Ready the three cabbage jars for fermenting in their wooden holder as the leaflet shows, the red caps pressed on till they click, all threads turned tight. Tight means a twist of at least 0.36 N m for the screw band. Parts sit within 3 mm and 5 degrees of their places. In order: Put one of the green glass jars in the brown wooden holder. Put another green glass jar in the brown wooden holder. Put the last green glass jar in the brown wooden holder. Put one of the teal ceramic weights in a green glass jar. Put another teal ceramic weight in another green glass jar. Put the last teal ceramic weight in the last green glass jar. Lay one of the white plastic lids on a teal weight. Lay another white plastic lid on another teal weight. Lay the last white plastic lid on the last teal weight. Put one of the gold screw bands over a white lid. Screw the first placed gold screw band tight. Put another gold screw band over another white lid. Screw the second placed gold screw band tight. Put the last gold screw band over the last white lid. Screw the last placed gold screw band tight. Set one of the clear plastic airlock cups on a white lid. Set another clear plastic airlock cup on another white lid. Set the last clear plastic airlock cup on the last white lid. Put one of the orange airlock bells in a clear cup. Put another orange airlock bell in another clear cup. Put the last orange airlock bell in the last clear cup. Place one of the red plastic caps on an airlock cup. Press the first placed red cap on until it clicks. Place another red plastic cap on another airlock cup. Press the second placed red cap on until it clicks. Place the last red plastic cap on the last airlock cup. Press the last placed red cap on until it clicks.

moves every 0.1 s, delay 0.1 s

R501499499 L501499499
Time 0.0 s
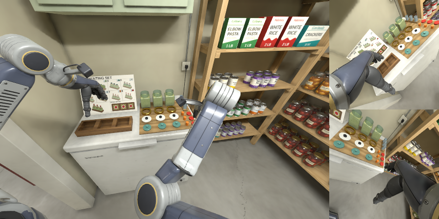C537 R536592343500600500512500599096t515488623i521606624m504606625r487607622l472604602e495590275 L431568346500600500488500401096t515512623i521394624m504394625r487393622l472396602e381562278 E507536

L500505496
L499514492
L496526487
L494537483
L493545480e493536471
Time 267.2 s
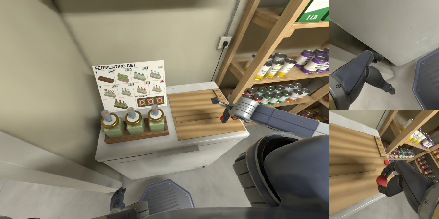C552 R579632337500600500554500584032t515524624i523571625m506571625r490541557l479540552e621561263 L433742249500600500524500403096t515512623i521394624m504394625r487393622l472396602e476629235 E486552

R450478496500493500500r500502499l500501499e490498542
R450478496500493500500e486496546
R449479495500493500500e481495548 Le500501501
R450479495499493500500e477496549
R450478496499492500500e470495549
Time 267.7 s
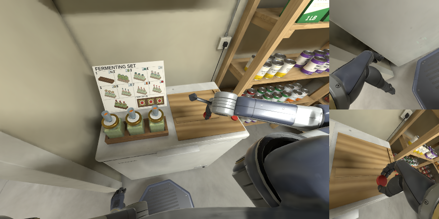C552 R552621335500600500542500591032t515524624i523571625m506571625r490543556l478542551e614560286 L433743249500600500524500403096t515512623i521394624m504394625r487393622l472396602e475629235 E486552

R450477496500492500500e464493548
R450478495500493501500e460491544
R450479495500493501500e456488540
R450479496500493500500e455474534
R450479496500493500500e452462526
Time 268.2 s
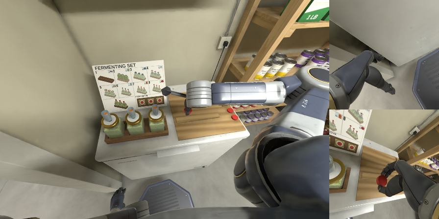C552 R524609333500600500529500596032t515524624i523571625m506570625r490543556l478542551e595555312 L433742249500600500524500403096t515512623i521394624m504394625r487393622l472396602e476629235 E486552

R449480495500493500500e453467521
R448484495500492500500e450480518
R448489495500492500500e451492516
R447495495500493501500e451499514
R447499496500493501500e451501510
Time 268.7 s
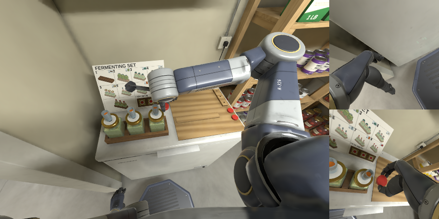C552 R496599332501600500515500599032t515524624i523571625m506570625r490543556l478542551e567541324 L433742249500600500524500403096t515512623i521394624m504394625r487393622l472396602e476629235 E486552

R447501496500493501500e451503506
R447501495500492500500e452505503
R446500495500492500500e453505500
R447501495501493501500e455505497
R447501495501493501500e457505494
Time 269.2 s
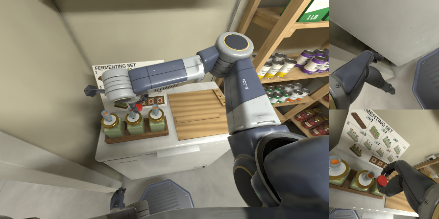C552 R467599330501600499501501600032t515524624i523571625m506570625r490543556l478542551e540542327 L433742249500600500524500403096t515512623i521394624m504394625r487393622l472396602e476629235 E486552

R447501495500493501500e457506491
R448501496500493501500e460507489
R452501496501493501500e463506487
R463501497501495501500e473505489
R476500498500497501500e482504492
